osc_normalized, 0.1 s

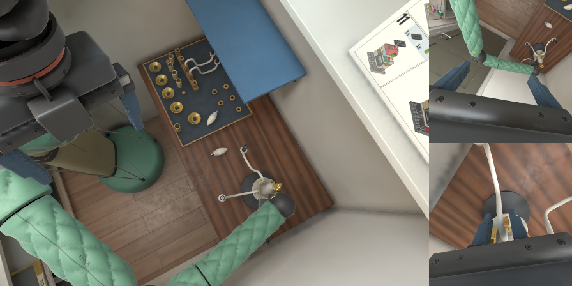R 842 -453 182, -2 -6 -100, -97 24 1, 32. L 465 -317 932, -6 -28 -96, 83 51 -20, 110. Base. Camera 601 -400 1215, 5 24 -97, 99 -11 2

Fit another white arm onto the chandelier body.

[-0.010, -0.023, 0.058, 0.000, 0.000, 0.000, 0.43, -0.003, 0.002, 0.001, 0.000, 0.000, 0.000, -1.00, 0.000, 0.000, 0.000]
